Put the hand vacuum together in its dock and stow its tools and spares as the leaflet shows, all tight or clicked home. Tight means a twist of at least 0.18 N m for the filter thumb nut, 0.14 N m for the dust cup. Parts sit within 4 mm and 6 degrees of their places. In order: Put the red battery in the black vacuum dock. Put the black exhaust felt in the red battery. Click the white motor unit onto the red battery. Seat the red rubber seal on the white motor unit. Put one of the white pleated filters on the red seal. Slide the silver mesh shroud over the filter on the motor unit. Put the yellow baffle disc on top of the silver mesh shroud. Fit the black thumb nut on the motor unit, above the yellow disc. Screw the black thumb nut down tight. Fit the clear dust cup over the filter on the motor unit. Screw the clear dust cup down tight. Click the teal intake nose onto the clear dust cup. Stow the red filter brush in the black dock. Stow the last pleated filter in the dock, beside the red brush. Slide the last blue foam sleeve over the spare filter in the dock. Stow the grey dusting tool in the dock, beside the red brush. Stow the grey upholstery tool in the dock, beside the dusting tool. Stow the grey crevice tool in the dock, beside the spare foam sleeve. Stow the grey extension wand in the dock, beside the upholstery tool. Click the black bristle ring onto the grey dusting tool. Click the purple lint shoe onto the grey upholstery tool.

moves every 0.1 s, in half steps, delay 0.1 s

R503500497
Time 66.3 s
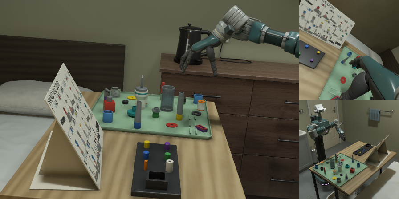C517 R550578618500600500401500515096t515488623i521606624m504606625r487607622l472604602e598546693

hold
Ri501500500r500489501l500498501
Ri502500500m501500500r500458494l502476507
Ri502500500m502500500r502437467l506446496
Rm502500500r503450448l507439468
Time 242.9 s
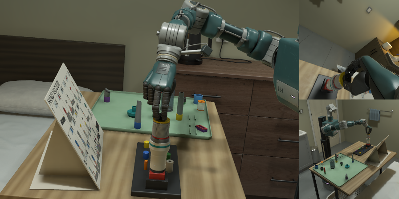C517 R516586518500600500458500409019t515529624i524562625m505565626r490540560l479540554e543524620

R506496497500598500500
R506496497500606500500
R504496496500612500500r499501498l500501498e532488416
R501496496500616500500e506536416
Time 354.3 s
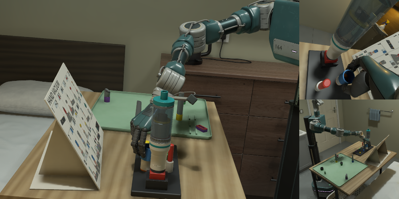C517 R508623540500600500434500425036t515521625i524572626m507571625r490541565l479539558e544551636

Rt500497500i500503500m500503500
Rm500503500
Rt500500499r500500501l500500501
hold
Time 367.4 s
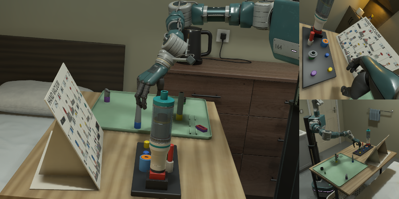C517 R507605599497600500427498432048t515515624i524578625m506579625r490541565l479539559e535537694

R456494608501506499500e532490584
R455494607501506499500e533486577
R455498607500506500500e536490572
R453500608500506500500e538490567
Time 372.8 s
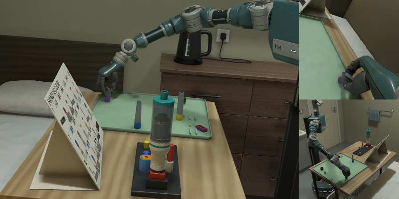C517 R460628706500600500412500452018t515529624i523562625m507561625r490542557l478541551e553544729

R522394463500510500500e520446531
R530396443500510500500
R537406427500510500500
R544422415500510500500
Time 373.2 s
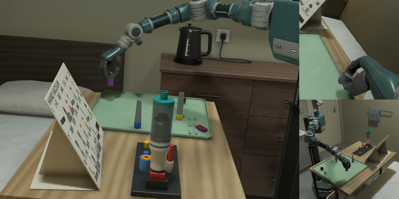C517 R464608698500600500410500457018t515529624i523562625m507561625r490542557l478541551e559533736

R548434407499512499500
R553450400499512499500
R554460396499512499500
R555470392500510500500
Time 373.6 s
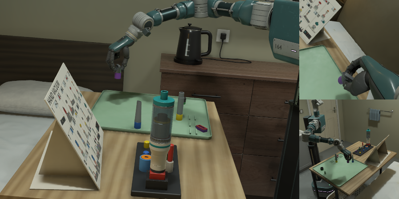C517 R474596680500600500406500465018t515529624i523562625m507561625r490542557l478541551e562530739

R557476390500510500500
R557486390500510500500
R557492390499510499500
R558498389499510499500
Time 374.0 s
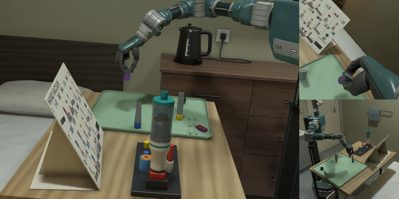C517 R485592659499600500404500471018t515529624i523562625m507561625r490542557l478541551e557530734

R560502390499512499500
R560506390500512500500
R557510390500510500500
R557516390500510500500
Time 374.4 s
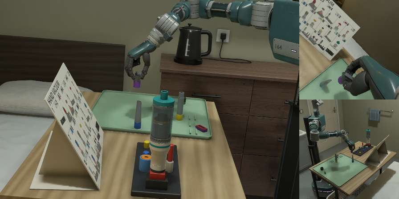C517 R497593634500600500402500480018t515529624i523562625m507561625r490542557l478541551e545532719

R555518392500510500500e446484400
R557522393500510500500e452482392
R555522395500510500500e460496386
R558532395500510497500e469524389
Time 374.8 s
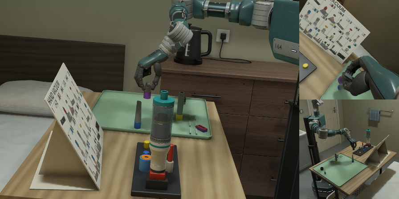C517 R506597616500600500401500486018t515529624i523562625m507561625r490542557l478541551e537530704

R555534398500510500500e477528383
R554542399500512500500e486534380
R554548402500512500500e494538383
R551558407500510500500e503540388
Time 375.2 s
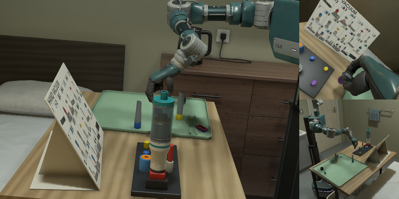C517 R518606593500600500400500495018t515529624i523562625m507561625r490542557l478541551e532537675

R544560417499508501500
R532560442499508501500
R519552469500506500500
R508530489
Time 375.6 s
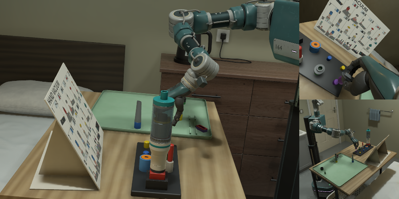C517 R524616581500600500400500500018t515529624i523562625m507561625r490542557l478541551e534543661

hold
hold
R503500500
hold
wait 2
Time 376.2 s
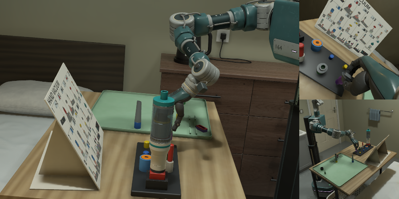C517 R525619580500600500400500500018t515529624i523562625m507561625r490542557l478541551e535546659

R501500501
hold
hold
R501500499
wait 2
R506520500501500501500
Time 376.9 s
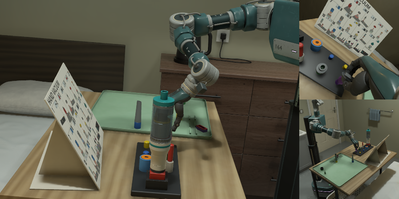C517 R525619580500600500400500500018t515529624i523562625m507561625r490542557l478541551e535546659

R506538500503498503500
R506544500e507520487
R501530499
R504518499
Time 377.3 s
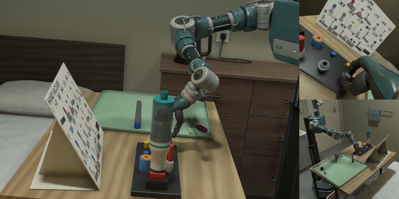C517 R525627580499600501400499499018t515529624i523562625m507561625r490542557l478541551e536549657

R503512500
hold
hold
hold
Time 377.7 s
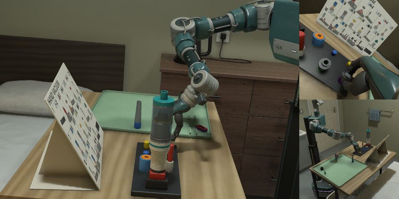C517 R525628580499600501400499499018t515529624i523562625m507561625r490542557l478541551e536550657

hold
Rt501508498i500496499m499496498l500501500
Rt500503500i500499500m500499500
Rt500499500i500501500m500501500l500499500
Rt500499500i500501500l500499500
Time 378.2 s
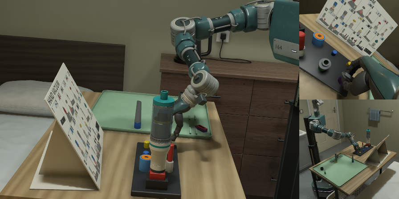C517 R525628580499600501400499499019t515528624i524562625m506562625r490542556l478542551e536550657

R503498500t500498500i500502500m500502500
Rt500498500i500503500m500503500
Rt500495500i500506500m500507500r500499501l501500501
Rt500495500i500507500m500508500r500499504
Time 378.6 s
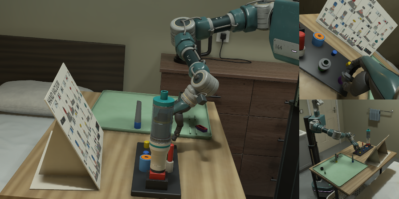C517 R525628580499600501400499499026t515525624i524566625m507566625r490542557l478541551e536550657

Ri500506500l501499505
Rr500499507l500499504
hold
R503484500500498500500t500497500i500502500m500503500r500499504l500500502
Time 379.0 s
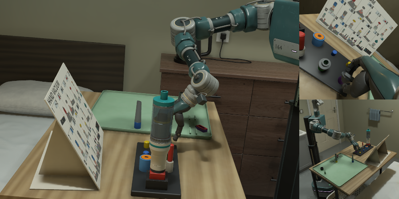C517 R525628580499600501400499499035t515522624i524572625m507572626r490541564l478539556e536550657

R503460500500492500500i500502500
R497432509499482501500t500498500m500502500r500500501l500500502
R490414521500472500500e481438554
R481408540500466500500l500500502
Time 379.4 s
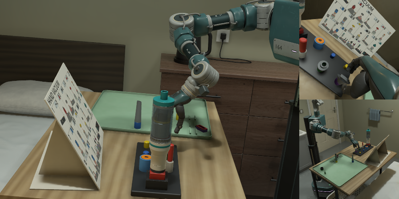C517 R524617582499600501401499488040t515519624i524574625m507575626r490540566l478539558e534543663

R474416558500462500500
R467436577500462500500
R460452587500462500500
R459468591500462500500e520468631
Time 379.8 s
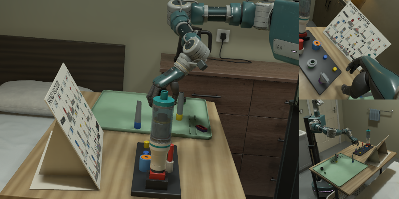C517 R517603596499600500407499463040t515519624i524574625m507575626r490540566l478539559e533533686

R457482595501462499500e528474626
R456492597501462499500
R456502597499462499500
R456510594499462499500
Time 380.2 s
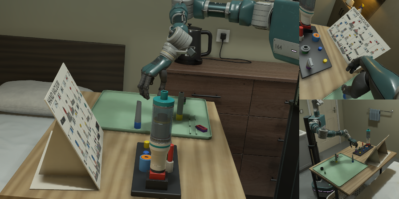C517 R508601615500600500420500440040t515519624i524574625m507575626r490540566l478539559e540529710

R459516591500464500500
R464520577500468500500
R475524557500476500500
R485518533501484501500
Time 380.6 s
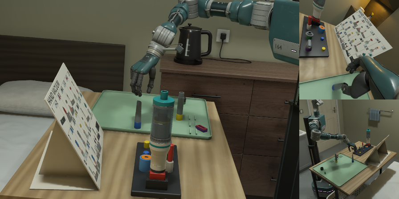C517 R501604630500600499434500425040t515519624i524574625m507575626r490540566l478539559e546530720

R496510513
R501502501
R504500499500500500500
hold
hold
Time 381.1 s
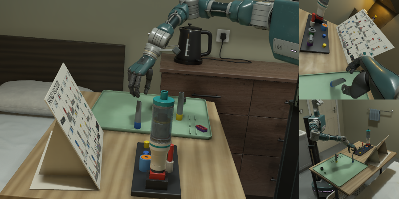C517 R499606633500600500437500422040t515519624i524574625m507575626r490540566l478539559e547530723

hold
hold
hold
R507500499
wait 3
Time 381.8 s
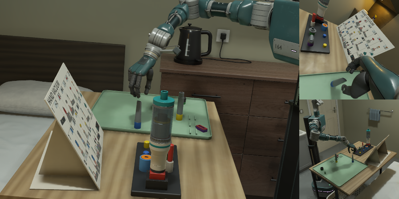C517 R500607633500600500437500422040t515519624i524574625m507575626r490540566l478539559e547530723

R497526500t500503500i500497500m500497500e491500489
R492552500t500505500i500495500m500494500e487504482
R493560499t500505500i500495500e487516479
R499546499t500504500i500495500m500494500e491518486
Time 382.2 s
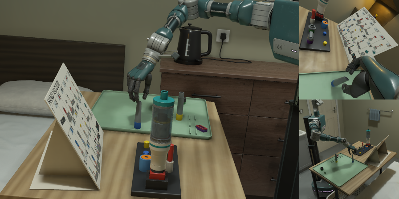C517 R498615633500600500437500422031t515523624i524570625m507570626r490540566l478539559e545531720

R503530500t500504500i500495500m500494500
R504520501t500504500i500495500m500494500
Rt500504500i500495500m500494500
Rt500504500i500495500m500494500
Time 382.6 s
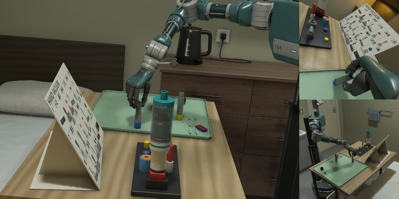C517 R498619633500600500437500422022t515527624i524564625m507563626r490540566l478539559e545533719

Rt500504500i500495500m500494500
Rt500504500i500495500m500494500
Rt500505500i500495500m500494500
R504500499t500505500i500494500
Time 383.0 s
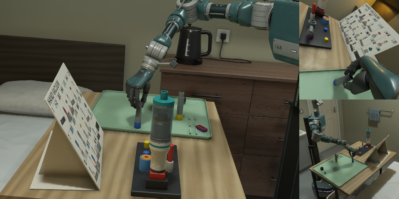C517 R498619633500600500437500422010t515532625i524558626m507556626r490540566l478539559e545533719

Rt499500500i500494500m500500499
Rt500505499i499498499m499496498
Rt501510497i499498498m499494497r500500499l501500499
Rt501513496i499498498r500500497l501500497
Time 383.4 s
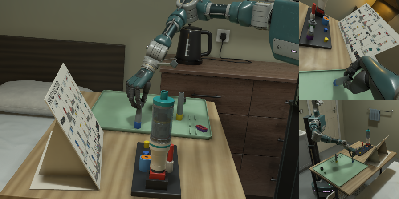C517 R498619633500600500437500422008t515532625i524556626m506554626r490540565l478539559e545533719

Rt501510497m500496498
Ri499496499m500495498r500500497
Rr500500497l500500498
R504484499l500500498
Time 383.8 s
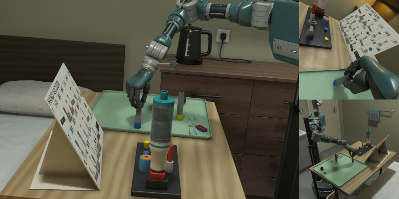C517 R498619633500600500437500422008t515533625i524556626m506555626r490540562l479540556e545533719

R503460497500504500500r500500497l500501498
R503434480500512500500r500500497l500501498
R508422455500522500500i499495498l500501498
R513428426500528500500t500510497r499501498l500501498
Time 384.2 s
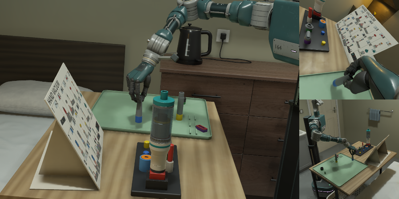C517 R499609629500600500432500427008t516533625i524556626m506555626r491540558l479541553e545531719

R513442406500530500500m499494497l500501498e464484434
R514460397500530500500t500511497e458484414
R514472391500530500500r500501499
R517482391500530500500
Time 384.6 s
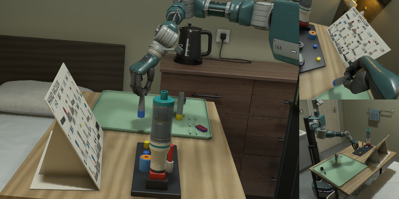C517 R501600610500600500418500443007t515533625i524556625m506555626r490541557l478542551e537528703

R517490391500530500500r500501499
R517496391501530501500
R517500391500530500500e484508373
R517506391500530500500e493506370
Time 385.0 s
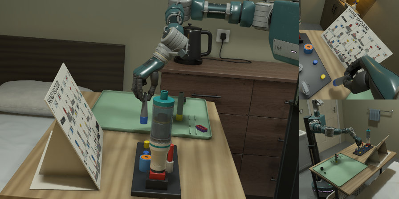C517 R504599588501600500408501461007t515533625i524556625m506555626r490542556l478542551e532530679

R516510389499530501500
R516518395501528501500
R516524401501528501500
R513530421500524500500
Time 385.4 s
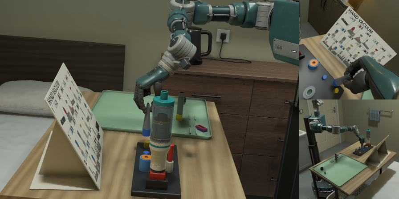C517 R506602570501600500402501478007t515533625i524556625m506555626r490542556l478542551e533532660

R511532443499520501500
R505526472499512501500
R506514489
hold
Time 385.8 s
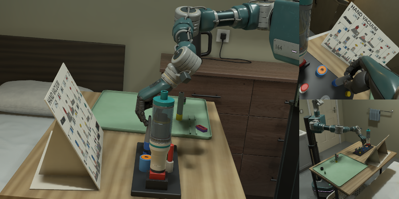C517 R507608559501600500401501490007t515533625i524556625m506555626r490542556l478542551e538538644

hold
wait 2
R501498499
R500498500e501494490
hold
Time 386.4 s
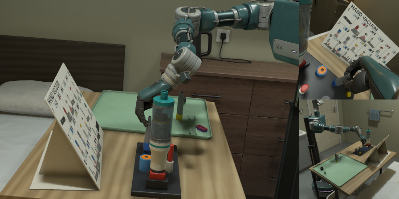C517 R507608559500600500401500490007t515533625i524556625m506555626r490542556l478542551e538538644

hold
hold
R501520501500500503500
R501538501501500504500
R503542503
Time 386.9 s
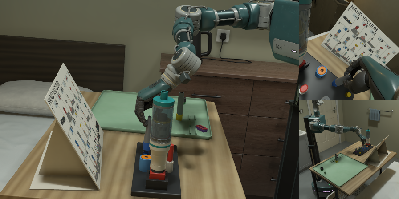C517 R507610559500600500401500490007t515533625i524556625m506555626r490542556l478542551e538539643

R503528500i498494498m500495498r500501499
R503518500
R503512500
hold
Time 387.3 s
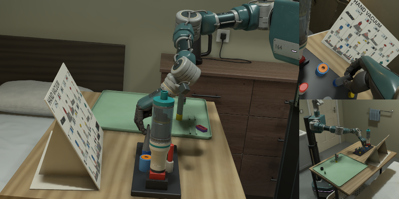C517 R507616560499600501401499490007t515533625i523556625m506555626r490543556l478542551e539542642

hold
Rt500509497i500496498m500496498
Rt500503499i500499499m500499499
Rt500499500i500501500m500501500
R503498500t500499500i499501500m500501500
Rt500498500i499502500m500502500
Rt500498500i500503500m500503500
